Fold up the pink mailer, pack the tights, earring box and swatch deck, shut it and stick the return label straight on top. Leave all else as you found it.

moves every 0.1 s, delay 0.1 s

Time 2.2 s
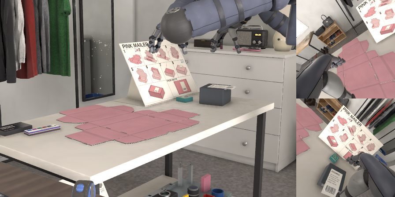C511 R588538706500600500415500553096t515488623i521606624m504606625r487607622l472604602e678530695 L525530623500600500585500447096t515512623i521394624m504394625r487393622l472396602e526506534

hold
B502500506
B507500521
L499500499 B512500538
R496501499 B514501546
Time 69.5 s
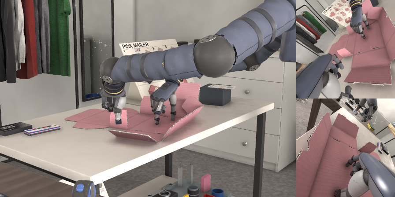C511 R521594630499600501431500428045t516506625i515588625m506543575r490540566l479539559e608545682 L484577571498599517505517402031t515485607i516421609m506456574r491460566l479461559e542520490

L493487543496515504500e477499538
Rt502504500i501497501 L492492546495516505500
Ri501497501 L492491546495515505500
Ri501498501 L493491545496515505500
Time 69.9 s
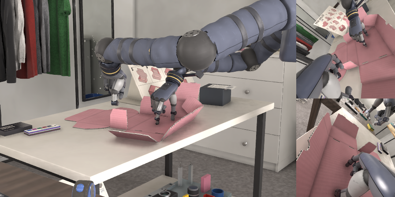C511 R521594631499600500431499428045t516506624i515588626m506543575r490540566l479539559e608545682 L482568588494599511484510402032t516486608i516421609m506456574r491460566l479461559e533519505

Rt502503501 L493494544496515505500
Ri501498500 L494503540496514505500
L494511533496511504500
Ri501499500 L496511519498506502500
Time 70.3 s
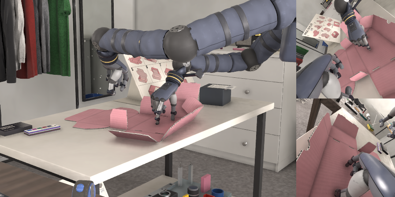C511 R521594631499600500431499428044t517506624i515588626m506543575r490540566l479539559e608545682 L480566606489599507462502408032t516486608i516421609m506456574r491460566l479461559e527517526

hold
Rt502502500 L497502500500500500500
hold
Ri501500500
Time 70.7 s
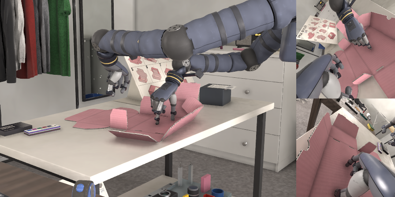C511 R521594630499600501431500428045t517506625i515588626m506543575r490540566l479539559e608545682 L479568611487599506457500410032t516486608i516421609m506456574r491460566l479461559e526517532

hold
Rt502501500
Lt500500501i500499502
Ri500500501 Lt501504508i499494509
Lt503512514i499484515
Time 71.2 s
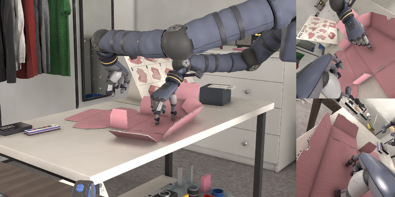C511 R521594631499600500431499428045t517506624i515588625m506543575r490540566l479539559e608545682 L479568611487599506457500410033t516486609i515420610m506456574r491460566l479461559e526517532

Rt502501501 Lt499521513i500480512
Ri501501500 Lt497521507i501485506
Lt499513502i501493501
Rt502500501 Lt500505500i500496499
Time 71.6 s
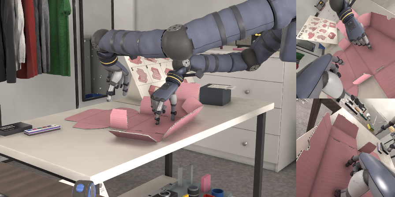C511 R521594631499600500431499428045t516506624i515588626m506543575r490540566l479539559e608545682 L479568611487599506457500410067t515509624i515397624m506456574r491460566l479461559e526517532

Ri500502500 Lt500502499
hold
L498508501t500492501i500507501
L498518502t500483501i500512500
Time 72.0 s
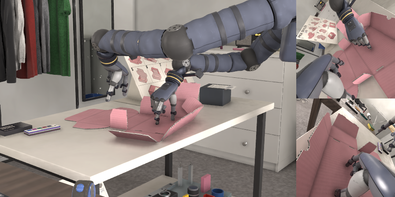C511 R521594630499600501431500428045t516506625i515588625m506543575r490540566l479539559e608545682 L479568611487599506457500410069t515512623i515398625m506456574r491460566l479461559e526517532

Rt502499500i501503500 L498526503t500483501i500509500
L498528503t500487500i500505498
L498527502t500486500i500508499e503507506
Rt501498501 L498526502t500487500i500511500e503506506
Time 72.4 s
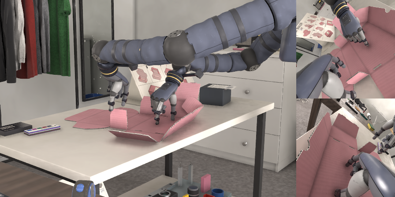C511 R521594630499600501431500428045t517506624i515588625m506543575r490540566l479539559e608545682 L479577611487599506457500410046t515494624i515410626m506456574r491460566l479461559e527521535

Ri500503501 L498521502t500494500i500513500
L498512501t500497500i500505500
Rt501498500 Lt500498500i500505500
Rt502497499i501505500 Lt500498500
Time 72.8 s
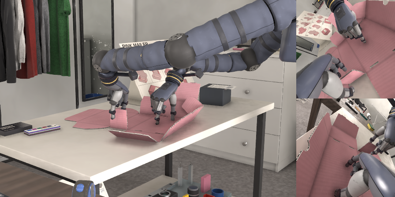C511 R521594630499600501431500428044t516506625i515588626m506543575r490540566l479539559e608545682 L479584611487599506457500410029t515483624i515423625m506456574r491460566l479461559e528523537

Lt500490500i500511500
Lt500489500i500512500
Rt501496500 Lt500489500i501513500
Ri500505499 Lt500491500i500506500
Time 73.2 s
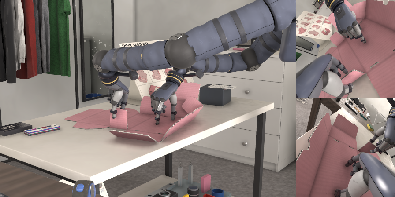C511 R521594631498600500431499428045t517506624i515588626m506543575r490540566l479539559e608545682 L479584612487599506457500410013t515474624i515434626m506456574r491460566l479461559e528523537

Ri500506499 Lt500497500i500504500
Lt500497500
Lt500495498i501508498m500500499
Lt500498500i500501500m499500500
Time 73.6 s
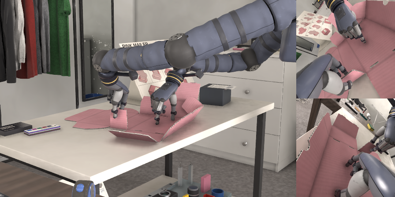C511 R521594630499600500431499428045t516506624i515588625m506543575r490540566l479539559e608545682 L479584611487599506457500410005t515468624i515439626m506456574r491460566l479461559e528523537

Li500499500m499500500
Rt502495500i501506499 Lm500500501
Lt500501500
Rt501495500
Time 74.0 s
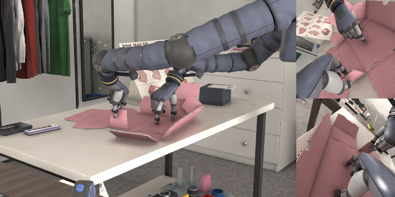C511 R521594631499600501431500428045t516506624i515589625m506543575r490540566l479539559e608545682 L479584611487599506457500410003t515466624i516441625m506456575r491460566l479461559e528523537

Ri500507500
Lm500500499
hold
hold
Rt501494500 Lt500498500i500502500
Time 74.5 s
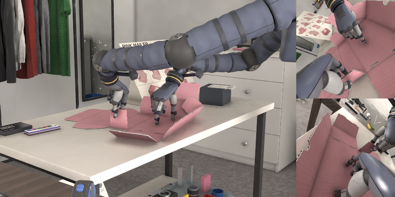C511 R521594630499600500431500428045t516506624i515589625m506543575r490540566l479539559e608545682 L479584611487599506457500410003t515467624i516440625m506456574r491460566l479461559e528523537

Lt501489497i502511496m500500498r500499498l500500499
Ri501508500 Lt500497499i500504499m500501500r500499500l500501500
Lt501488496i502511496m500500498r500499498l500500498
Lt503478491i504520491m500500497r500500497l501500497
Lt504470485i506528484m500500497
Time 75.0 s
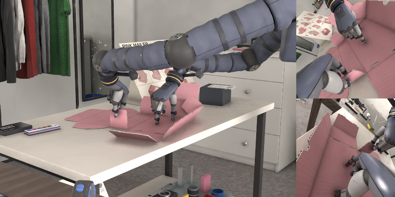C511 R521594631499600500431499428045t516506624i515588626m506543575r490540566l479539559e608545682 L479584611487599506457500410000t516462623i517446624m506457573r491459565l478461559e528523537

Lm500500497r499500497l501499498
L498502501t504471485i506528484m500500497r499500497l500499498
Ri500509499 L502500499501500501500m500500497l500500498
Rt501493500 L508496495504500503500m500500497r500499497l500500498
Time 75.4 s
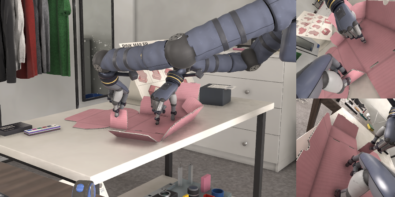C511 R521594631499600500431499428045t516506624i515588626m506543575r490540566l479539559e608545682 L479584612487599506457500410000t516459623i517448623m506456569r490459561l479460555e528523537

L514494490507500505500m500500497l500499498
L518496489508500505500
Ri500510499 L520498489507500504500i506528483m500500497r500499498l500499498
L521501489507500504500
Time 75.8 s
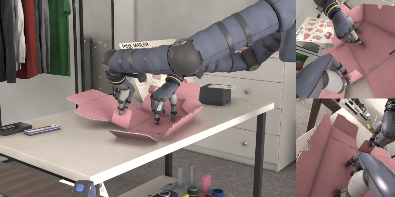C511 R521594631499600500431499428045t517506624i515588626m506543575r490540566l479539559e608545682 L484582609481597513457504410000t515459623i517448624m506456566r490459558l478459553e531526522

L521505489507500504500
L521509489507500504500m500499499r500499499
Ri500510499 L520513490507499504500e515506472
L518516491507499504500
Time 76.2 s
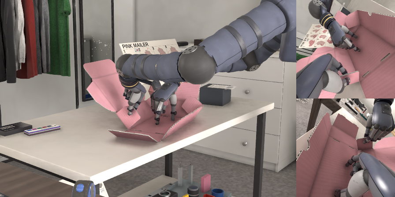C511 R521594631499600500431499428045t517506624i515588626m506543575r490540566l479539559e608545682 L493581605472593525457511410000t513459622i517447624m506456564r490458557l478459551e537529508

Rt501492500 L516516494506502503500
Ri500510498 L514515500503506500500
Ri500503499 L510511506501503498500
Ri500502499 L507508509499493497500
